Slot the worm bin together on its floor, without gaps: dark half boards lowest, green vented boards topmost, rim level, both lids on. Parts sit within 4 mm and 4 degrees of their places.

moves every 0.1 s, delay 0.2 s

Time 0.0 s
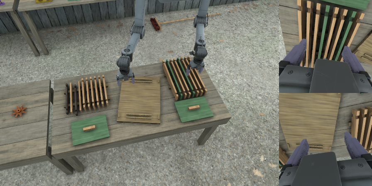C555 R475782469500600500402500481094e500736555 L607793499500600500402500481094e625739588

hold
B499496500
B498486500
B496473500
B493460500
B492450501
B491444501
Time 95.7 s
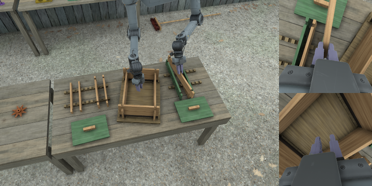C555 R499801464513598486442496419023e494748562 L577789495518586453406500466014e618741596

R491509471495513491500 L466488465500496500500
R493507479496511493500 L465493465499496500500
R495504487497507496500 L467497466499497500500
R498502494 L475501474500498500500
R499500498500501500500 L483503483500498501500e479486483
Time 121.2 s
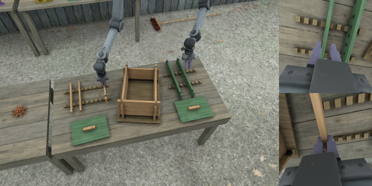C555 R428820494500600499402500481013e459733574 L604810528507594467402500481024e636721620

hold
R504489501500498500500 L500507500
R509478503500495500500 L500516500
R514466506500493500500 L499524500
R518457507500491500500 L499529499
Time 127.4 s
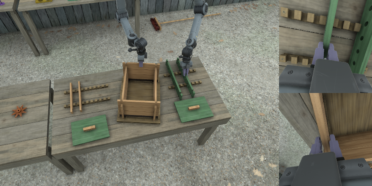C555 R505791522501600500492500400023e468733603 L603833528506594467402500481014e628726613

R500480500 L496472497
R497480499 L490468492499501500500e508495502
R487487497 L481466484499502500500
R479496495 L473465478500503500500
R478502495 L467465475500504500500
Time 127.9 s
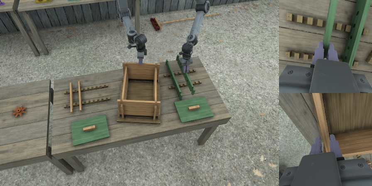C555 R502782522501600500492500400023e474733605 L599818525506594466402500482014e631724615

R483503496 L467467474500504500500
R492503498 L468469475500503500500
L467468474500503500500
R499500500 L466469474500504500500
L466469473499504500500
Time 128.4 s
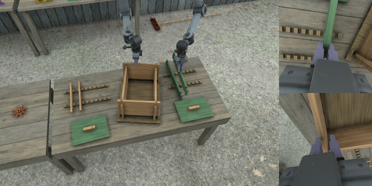C555 R495783520501600500492500400023e475732606 L581800512504594466401500489014e622728606

L467469474499504500500
L467469475500504500500
L466469474500503500500
L466469473500503500500
L466470474500504500500
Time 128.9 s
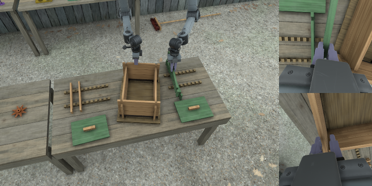C555 R495783521500600500492500400023e475732606 L562783498502594466400500496014e607731593

L465471474500504500500
L464474473499504500500
L463477471499504500500
L464486472500504500500
L466496474500504501500
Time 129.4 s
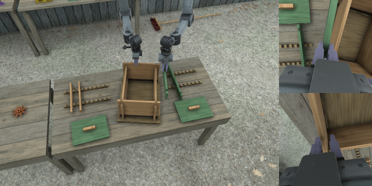C555 R495783521500600500492500400023e475732606 L542768483499594466400501503014e591727576

L477506482
L489512491
L497510498
hold
L500500500500501500500
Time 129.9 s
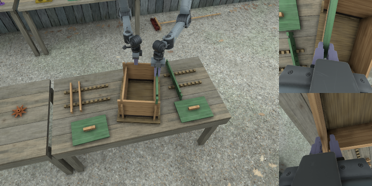C555 R495783521501600500492500400023e475732606 L531770475498594466400500507014e585721566

hold
hold
L500506499
L500512499e504497495
L500514500e504498495
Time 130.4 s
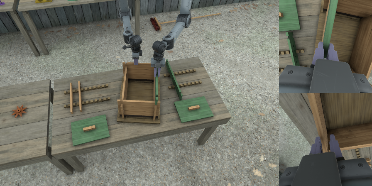C555 R495783520501600500492500400023e475732606 L531771475497594466400500508014e585721566

L500512500
L500512500
L500511500
L500511500
L500510500
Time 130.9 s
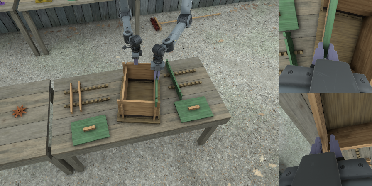C555 R495783520501600500492500400023e475733606 L531779475497594466400500508014e586721565

L500506500
hold
hold
L500502500500500500510
hold
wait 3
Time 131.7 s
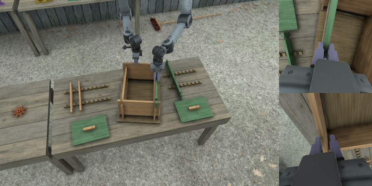C555 R495783520501600500492500400023e475733606 L531781475498594466400500508014e586720564

hold
L500494500
L500485500
L501475501
L502467503
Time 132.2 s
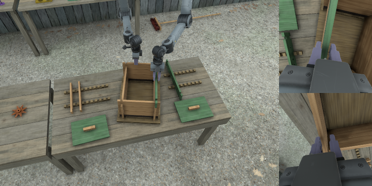C555 R495783520501600500492500400023e475733606 L531779475497594466400500508024e586721565

L508471510500498500500
L517485519500496500500
L526502528500496499500
L530516532500495499500
L530525532500495500500
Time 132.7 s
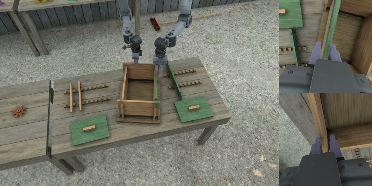C555 R495783520501600500492500400023e476733606 L538768483499594465400500504024e589726574

L528530530500495500500
L527533529500495500500
L526534528500495500500
L526534528500496500500
L525535528500496500500
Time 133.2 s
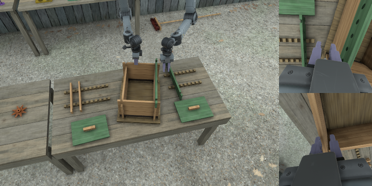C555 R495783520501600500492500400023e476733606 L554785499502594465400500494024e606730589

L525536528501496500500
L525535527500496500500e526494515
L524535526500495500500e525493513
L524536525500496500500
L521537523500497501500
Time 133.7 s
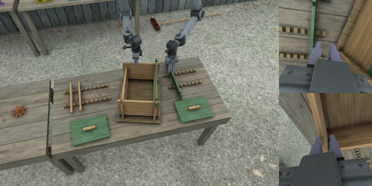C555 R495783520501600500492500400023e476733606 L568804514505594466401501486024e621728599

L518538520500497500500
L513534515500497500500
L507526508
L502516503
L501506500
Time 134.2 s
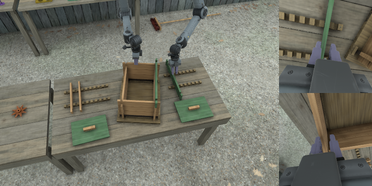C555 R495783521501600500492500400023e475733606 L577823523507594466402500481024e624727602

L500501499
hold
hold
hold
L500508501
L500517501
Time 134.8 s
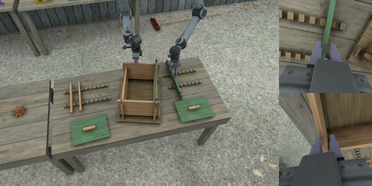C555 R495783520501600500492500400023e475733606 L577824523507594466402500481024e623727602

L500520501
L500517500
L500510500
hold
hold
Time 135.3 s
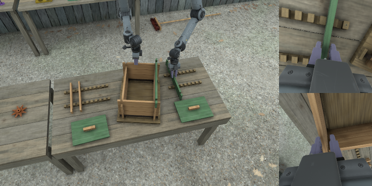C555 R495783520500600500492500400023e475733606 L577833523507594466402500481024e619729600

L501500500500500500476
hold
L500500500
hold
hold
hold
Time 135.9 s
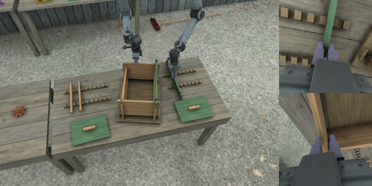C555 R495783520501600500492500400023e475733606 L577833523507594466402500481014e619729600

R499500499500501500500 L500498500
R495498496500504500500 L500490500e508497501
R491497493499507499500 L500479500
R485496488498511498500 L497469496500501500500
R479496485499515498500 L492463493
R476497482499517498500 L485459487500502500500
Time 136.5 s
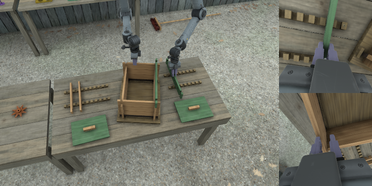C555 R491782518502600498482499402023e477733605 L576825523506594466402500481014e623727601

R476499481498517498500 L482458482500503500500
R476501482498517499500 L479457479500503500500
R476503482498517499500 L477458479500503500500
R475505482498517498500 L477459479499503500500
R475507482498517498500 L477459479499503500500
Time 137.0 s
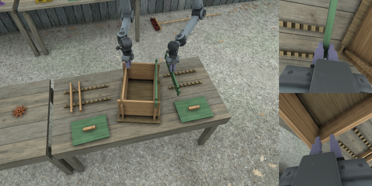C555 R478782508504600494451497413023e480733600 L566802514505594466401500486014e620729599

R476509482498518498500 L477459478500503500500
R475512482498518498500 L476459478500503500500
R475516482498517498500 L476459478500503500500
R476521482499517498500 L477460478500503500500
R476528482499517499500 L477462478500503500500
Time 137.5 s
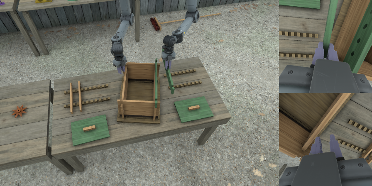C555 R464788498506599489425498434023e479734592 L553779502502594466400500492014e605732593

R476534482498517499500 L478465479500503500500
R477539483498516498500 L482473483
R479542484498515498500 L488482488499501499500
R482544487498513499500 L494491494
R486545490499511499500 L498497499500501500500
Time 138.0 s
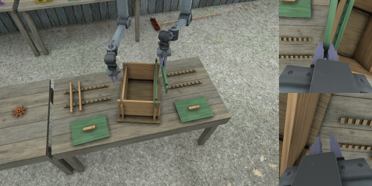C555 R451807489506599485408499460023e472735582 L543763493501594466400500497014e591730583

R491544494499507500500
R496541497
R499533500
R500522500
R501511500
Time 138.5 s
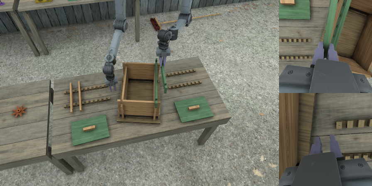C555 R446830486505598483404499471023e466733572 L542762492501594466400500498014e591730583

hold
R500500500
hold
B500499500
B500493498
B501481495
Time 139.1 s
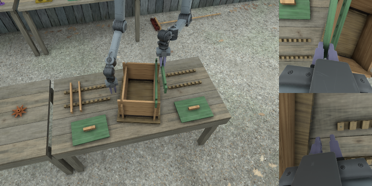C555 R446833486504598483404499471023e465733570 L542762492501594466400500497014e590730583

B502468492
B502456489
B502447486
B502441485
B502439484
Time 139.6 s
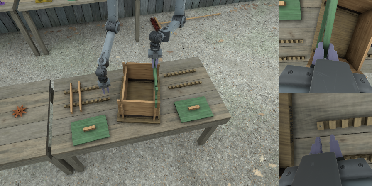C555 R424833485504598483403499474023e445733568 L520762488500594466400500501014e571730577

B502439484
B502443485
B502449487
B502459490
R502501500500500499500 B502471493
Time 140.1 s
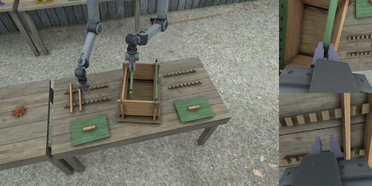C555 R384833484503598483402499479023e412733566 L481762482498594466400500507014e538730567

B501484496
hold
hold
hold
hold
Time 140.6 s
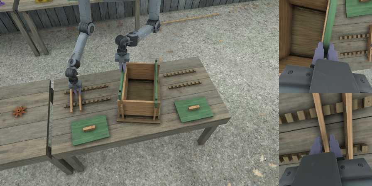C555 R375833484504598483402500481023e403733566 L471762480498594466400500508014e529730565

hold
hold
hold
L500510500
L500521499
L500524499
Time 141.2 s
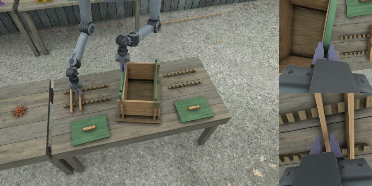C555 R375833484503598483402500481023e403733566 L471762480497594466400500508014e530730565

L500521499
L499518500
L500516501
L500514501
L500513500
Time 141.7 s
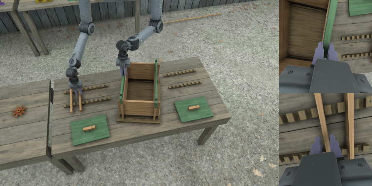C555 R375833484503598483402500481023e403733566 L471774480498594466400500508014e534729563

L500514500
L500513500
L500507500
hold
hold
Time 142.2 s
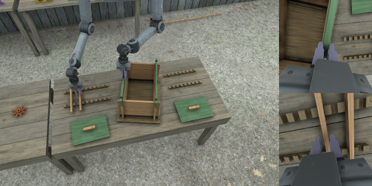C555 R375833484503598483402500481023e403733566 L471781480498594466400500508014e536729562

L501502500500500500510
hold
hold
hold
L500502500
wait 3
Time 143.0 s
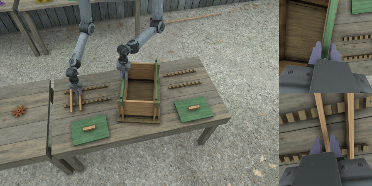C555 R375833484503598483402500481023e403733566 L471782480498594466400500508024e536729562

R500509500
R500518500
R500519500
R500517500
R500510501
R499503500
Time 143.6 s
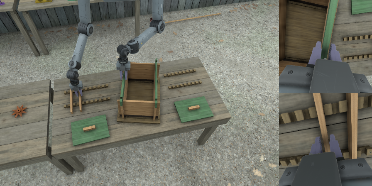C555 R375840484503598483402500481023e400731560 L471782480498594466400500508024e536729562

hold
R500500500500500500476
hold
hold
hold
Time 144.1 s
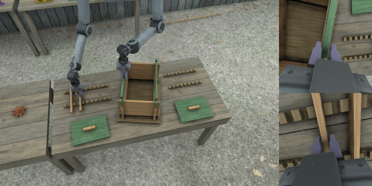C555 R375842484503598483402500481023e400731559 L471782480498594466400500508024e536729562

hold
hold
R500494500 L500494500
R500484500 L500483500
R503474498500499500500 L501472500
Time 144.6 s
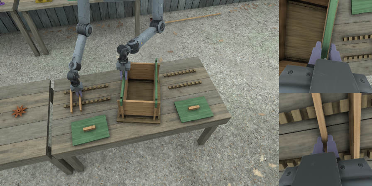C555 R375841484503598483402500481013e400731560 L471781480498594466400500508024e536729562

R509467494500497500500 L505465501
R518463487500494500500 L518467502501499500500
R525461481500490500500 L537477503501498500500
R531462478500487500500 L549487504501497500500
R534464477500487500500 L554495505502497500500
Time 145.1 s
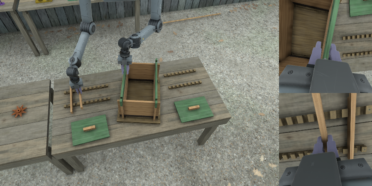C555 R382822479505598483404500472013e406733567 L479765481497594466400500507024e533731569

R534464476500487500500 L554500505502497500500
R534464474500486499500 L554502504501497500500
R535464474500486499500 L555503504501497499500
R535465475500486500500 L555503504501497499500
R534465476500486500500 L555503505502497500500
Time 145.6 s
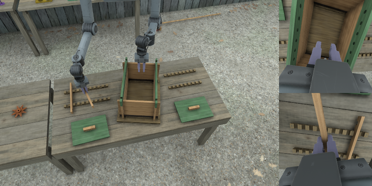C555 R401802465509598485415500448013e410732561 L510765483499595469400499501024e532734583

R534465475500487500500 L555504505502496500500
R534465475500487500500 L554504505501496499500
R535465475500486500500 L555503504501497499500
R535465475500486500500 L554503504502497500500e491498487
R534465475500486500500 L553503504502497500500e495497483
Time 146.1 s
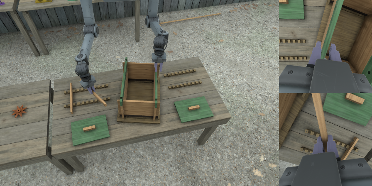C555 R419783451512598487431499428013e415727548 L540767485501596472400500495024e526734585

R533469477500487499500 L545502504501497499500e501498486
R530476480501489499500 L534501503501498499500e504499490
R526486482500490500500 L520501502e504499494
R525497481500489500500 L508500500
R524505483500490500500
